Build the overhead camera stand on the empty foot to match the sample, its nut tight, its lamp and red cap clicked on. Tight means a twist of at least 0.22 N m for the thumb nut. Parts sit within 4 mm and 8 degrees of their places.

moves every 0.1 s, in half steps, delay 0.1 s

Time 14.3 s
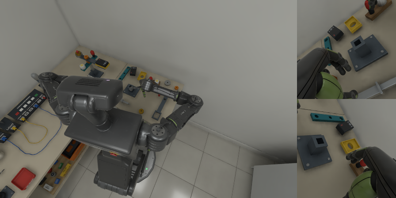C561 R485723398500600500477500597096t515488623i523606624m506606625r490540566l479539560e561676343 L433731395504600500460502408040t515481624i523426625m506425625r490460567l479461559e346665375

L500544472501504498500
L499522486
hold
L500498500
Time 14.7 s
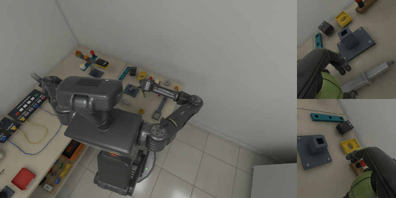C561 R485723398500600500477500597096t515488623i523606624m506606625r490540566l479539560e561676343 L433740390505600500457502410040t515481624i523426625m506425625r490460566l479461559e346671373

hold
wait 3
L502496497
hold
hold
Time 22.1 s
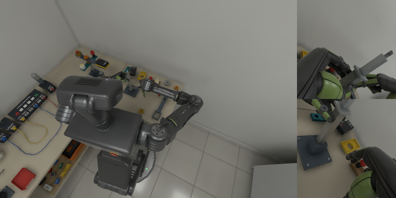C561 R485723398500600500477500597096t515488623i523606624m506606625r490540566l479539560e561676343 L456714417591503459459502409014t515468624i523439625m506440625r490457556l478458551e357708355

L500508496500500500500
L500510496
L501510498
L501508498m499518491
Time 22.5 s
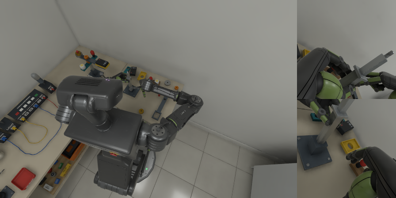C561 R485723398500600500477500597096t515488623i523606624m506606625r490540566l479539560e561676343 L455716417591503460460503409014t515468624i522439625m506440625r490457556l478458551e358709354

L501508498
L501508498
L501508498
L501508498
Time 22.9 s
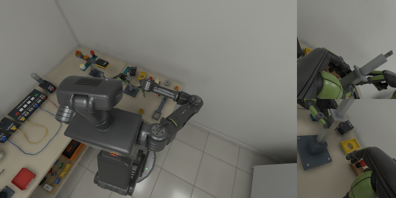C561 R485723398500600500477500597096t515488623i523606624m506606625r490540566l479539560e561676343 L456719417591503460459503409014t515468624i522439625m506440625r490457556l478458551e359710353

L501508498
L502508497
L502508497
L501508498
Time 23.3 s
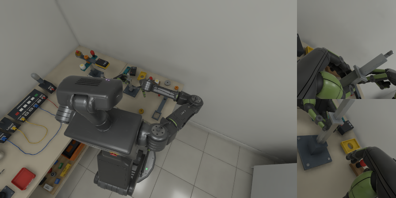C561 R485723398500600500477500597096t515488623i523606624m506606625r490540566l479539560e561676343 L456721417591503460460503409014t515468624i522439625m506440625r490457556l478458551e360711353

L501510498
L501510498
L501508498
L501508498
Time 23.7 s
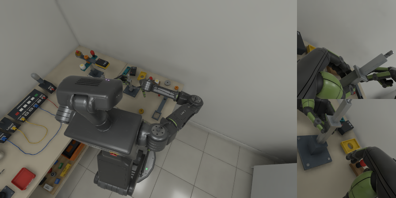C561 R485723398500600500477500597096t515488623i523606624m506606625r490540566l479539560e561676343 L456724417591503459459503409014t515468624i522439625m506440625r490457556l478458551e362712352

L501510498
L502510497
L502510497
L501506498
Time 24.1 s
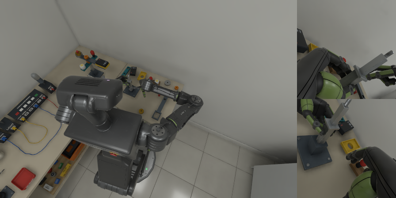C561 R485723398500600500477500597096t515488623i523606624m506606625r490540566l479539560e561676343 L456726417591503460460503409014t515468624i522439625m506440625r490457556l478458551e363713352

L501498498
Lt501469487i499516494
hold
hold
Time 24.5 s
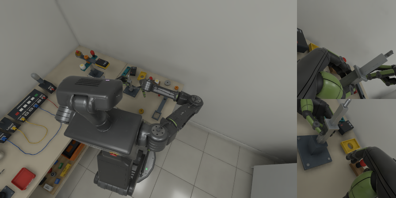C561 R485723398500600500477500597096t515488623i523606624m506606625r490540566l479539560e561676343 L456726417591503460459503409014t516468624i523439625m506440625r490457556l478458551e363713352

hold
L502496497
R502498497 Lt501472489i497512495m499515493
R518490492 Lt500488496i499505498m500506497
R541480484 Lt500501500i500499500m500499500
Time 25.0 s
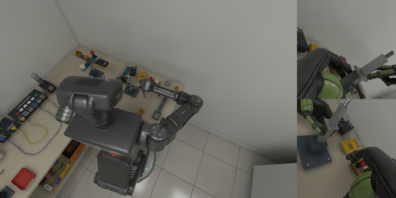C561 R485723398500600500477500597096t515488623i523606624m506606625r490540566l479539560e561676342 L455726417591503460460502409014t516469624i525440625m506440625r490457556l478458551e363713352

R566470473 Lt500503500i501497500m500497500
R585464467500502500500 Lt500504500i500496500m500496500
R596460464 Lt500513500i500486500m500486500r500502504l500502503
R596458464500502500500e558458413 Lt500517500i499482500m500482500r500501503l500501503
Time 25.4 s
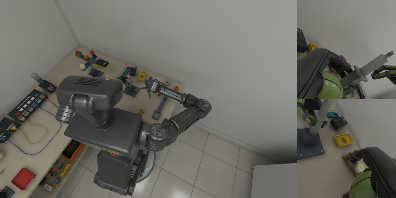C561 R497718393500600500477500597096t515488623i523606624m506606625r490540566l479539560e571671332 L456726417591503460459503409020t515472624i525437625m506437625r490457556l478458551e363713352

R593458465e551454409 L483496506t500513500i499486500r500502507l501502505
R593458465500502500500 L460490514499498502500m500493500l500501503
R591458464500506500500 L447460512499494506500t500501500r500500504l500500503
R591458464499508502500 L448426498497492510500r500500502l500500503
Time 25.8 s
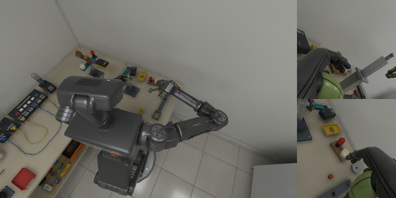C561 R518709385500600500479500598096t515488623i523606624m506606625r490540566l479539560e582662312 L452725419592504460460502408053t515488624i524419625m506419625r490459563l478460556e361712352

R591458464499512502500 L456404489495490513500r500500502l501500502
R594458463500518500500 L464396482494490515500e413404504
R594458463500520500500 L471394482494488515500l501500501e418388507
R592458462500518500500 L475396484494488515500r500500501
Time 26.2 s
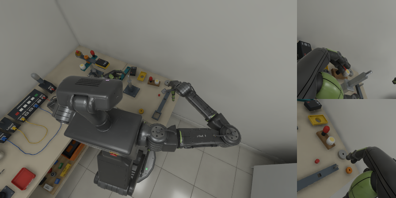C561 R538701378500600500488500599096t515488623i523606624m506606625r490540566l479539560e586656291 L443707418594511467467496406054t515488624i524419625m506419625r490459565l479460558e344697351

R577462454500514500500 L487418502492488518500l500501501
R561464445498510499500 L501448526491486520500e486420533
R551466437498506499500 L511466545490482522500e506446542
R543464428 L518482558489480524500e521474548
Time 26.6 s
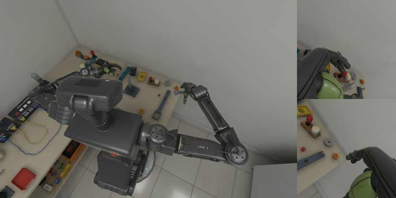C561 R555692368500600500499500600096t515488623i523606624m506606625r490540566l479539560e584651273 L440690419594523475478487403054t515488624i524419625m506419625r490459566l479461559e334674356

R539464419 L524492568491480525500
R540460412e459496406 L526496576490478526500
R539462414 L527494579489476528500
R532470431 L528494580491476529500
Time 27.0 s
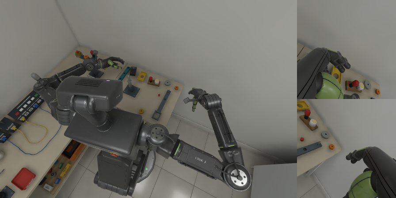C561 R564685351500600500500500600096t515488623i523606624m506606625r490540566l479539560e576648253 L445689433592538487495477403054t515488624i524419625m506419625r490459566l479461559e341671368

R522480453 L528496580491476529500
R510490478 L530498581489476528500
R501496494 L531498579489478528500
L531498579489478528500
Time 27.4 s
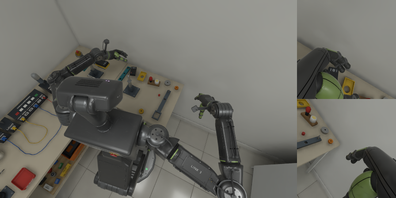C561 R569680340500600500500500600096t515488623i523606624m506606625r490540566l479539560e570648243 L451689452583556498518471406054t515488624i524419625m506419625r490459566l479461559e357671382

L529498578491478529500
L526500572491478529500e601462545
L521506560491478529500e600456538
L504524534489478528500
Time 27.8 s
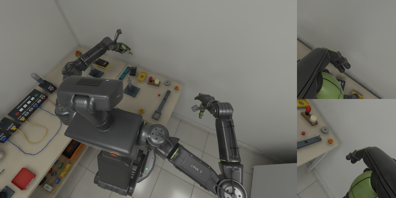C561 R569680340500600500500500600096t515488623i523606624m506606625r490540566l479539560e570648243 L457690469569572505539469413054t515488624i524419625m506419625r490459566l479461559e378664394

L488544509489478528500
L474560490492476527500
L466566479492478527500
L464572475489478528500
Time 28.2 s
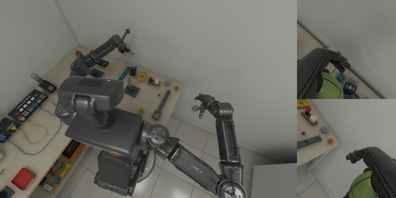C561 R570680340500600500500500600096t515488623i523606624m506606625r490540566l479539560e570649243 L455699473551585509559473424054t515488624i524419625m506419625r490459566l479461559e390661397

L466572474489478528500
L466570474489478528500
L466570474490478526500
L468570475490478526500e535516499
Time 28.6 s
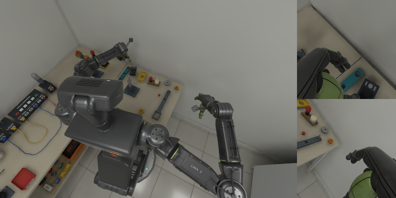C561 R569680340500600500500500600096t515488623i523606624m506606625r490540566l479539560e570649243 L447715468531595509576482437054t515488624i524419625m506419625r490459566l479461559e394666396

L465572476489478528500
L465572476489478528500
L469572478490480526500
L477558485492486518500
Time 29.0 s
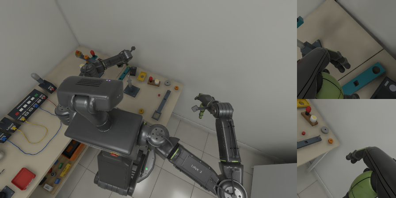C561 R569680340500600500500500600096t515488623i523606624m506606625r490540566l479539560e570648243 L439731463509599504587494452054t515488624i524419625m506419625r490459566l479461559e402671396

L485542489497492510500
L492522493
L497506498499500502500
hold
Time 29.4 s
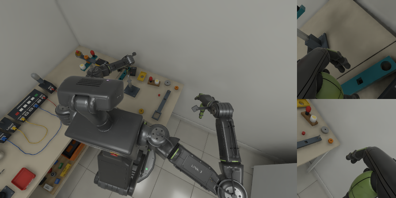C561 R569680340500600500500500600096t515488623i523606624m506606625r490540566l479539560e570648243 L436741461500600501591501458054t515488624i524419625m506419625r490459566l479461559e409676394

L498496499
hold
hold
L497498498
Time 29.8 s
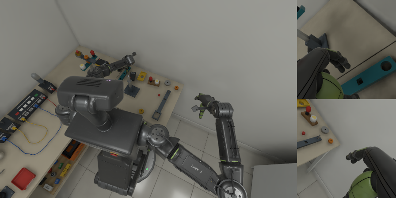C561 R569680340500600500500500600096t515488623i523606624m506606625r490540566l479539560e570648243 L436741461499600501591501458054t515488624i524419625m506419625r490459566l479461559e409675394

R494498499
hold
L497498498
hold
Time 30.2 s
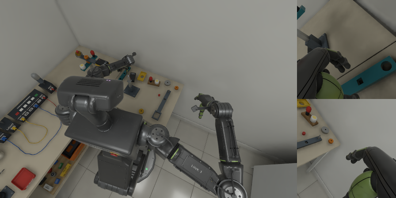C561 R569680340500600500500500600096t515488623i523606624m506606625r490540566l479539560e570648243 L435741461499600501591501458054t515488624i524419625m506419625r490459566l479461559e409675394

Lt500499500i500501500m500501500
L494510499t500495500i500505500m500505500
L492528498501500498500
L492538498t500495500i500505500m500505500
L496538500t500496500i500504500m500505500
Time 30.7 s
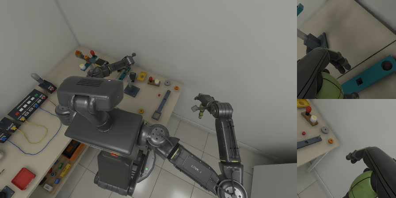C561 R569680340500600500500500600096t515488623i523606624m506606625r490540566l479539560e570648243 L435744461500600501591501458046t515484624i524423625m506423625r490459566l479461559e409677393

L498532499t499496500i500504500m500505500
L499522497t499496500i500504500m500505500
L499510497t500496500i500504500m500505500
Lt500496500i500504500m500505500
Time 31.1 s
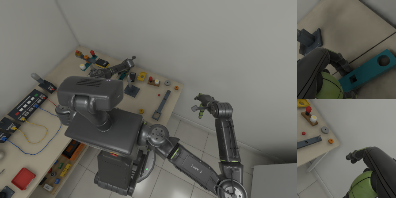C561 R569680340500600500500500600096t515488623i523606624m506606625r490540566l479539560e570648243 L434751461500600501591500458036t515479624i524428625m506429625r490459566l479461559e412680392

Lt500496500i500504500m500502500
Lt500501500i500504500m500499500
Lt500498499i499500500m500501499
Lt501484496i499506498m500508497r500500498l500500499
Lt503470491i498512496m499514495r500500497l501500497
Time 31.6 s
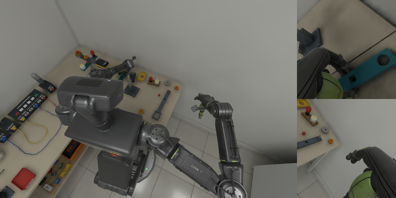C561 R569680340500600500500500600096t515488623i523606624m506606625r490540566l479539560e570648243 L434752461500600501591500458032t515478624i523431625m506431625r490459566l479461559e412681392

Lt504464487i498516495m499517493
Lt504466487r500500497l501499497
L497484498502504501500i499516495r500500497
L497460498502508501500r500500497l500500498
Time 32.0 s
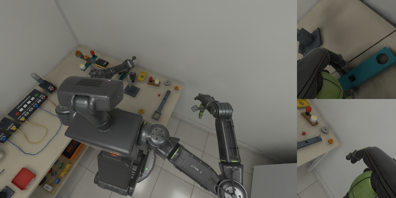C561 R569680340500600500500500600096t515488623i523606624m506606625r490540566l479539560e570648243 L435752460500600501591500458028t515475624i523432625m506432625r490459562l479460556e412681392

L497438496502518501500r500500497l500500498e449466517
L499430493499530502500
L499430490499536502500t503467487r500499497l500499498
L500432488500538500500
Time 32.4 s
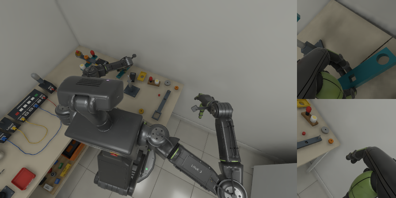C561 R569680340500600500500500600096t515488623i523606624m506606625r490540566l479539560e570648243 L435739460499600502582502443028t515475624i524432625m506432625r490460559l479460553e402675395

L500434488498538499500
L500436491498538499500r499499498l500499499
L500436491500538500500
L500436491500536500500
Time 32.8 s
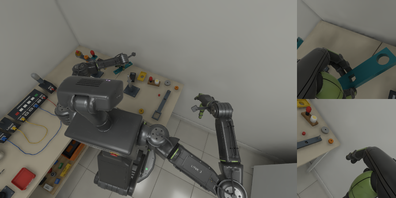C561 R569680340500600500500500600096t515488623i523606624m506606625r490540566l479539560e570648243 L435725458499600502563502422028t515475624i524432625m506432625r490458557l478459552e389668395

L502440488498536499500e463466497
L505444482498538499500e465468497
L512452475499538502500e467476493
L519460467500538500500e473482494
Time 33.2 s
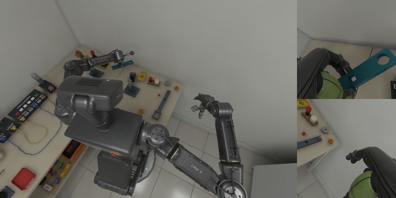C561 R569680340499600500500500600096t515488623i523606624m506606625r490540566l479539560e570648243 L437713455499600501539502408028t515475624i524432625m506432625r490458556l478459551e380661395

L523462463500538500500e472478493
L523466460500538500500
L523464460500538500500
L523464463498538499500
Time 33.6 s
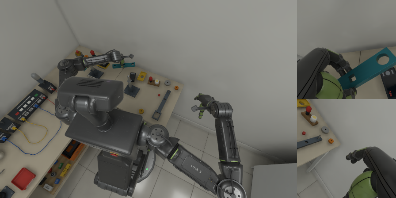C561 R569680340500600499500501600096t515488623i523606624m506606625r490540566l479539560e570649243 L442705447499600502511502401028t515475624i524432625m506432625r490458556l478459551e374657393

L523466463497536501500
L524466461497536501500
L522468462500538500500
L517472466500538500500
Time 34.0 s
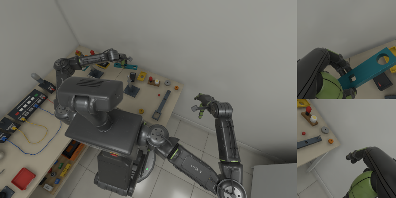C561 R569680340500600500500500600096t515488623i523606624m506606625r490540566l479539560e570649243 L448698439499600501483501402028t515475624i524432625m506432625r490458556l478459551e371654392

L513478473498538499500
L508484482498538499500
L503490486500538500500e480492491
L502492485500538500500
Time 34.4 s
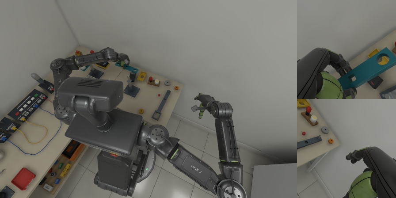C561 R569680340500600500500500600096t515488623i523606624m506606625r490540566l479539560e570649243 L451695433499600501455501411028t515475624i524432625m506432625r490458556l478459551e367653390

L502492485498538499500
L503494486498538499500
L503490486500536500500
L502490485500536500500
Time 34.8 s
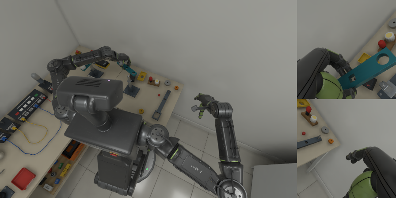C561 R569680340500600500500500600096t515488623i523606624m506606625r490540566l479539560e570648243 L452693431499600502432500427028t515475624i524432625m506432625r490458556l478459551e364652389

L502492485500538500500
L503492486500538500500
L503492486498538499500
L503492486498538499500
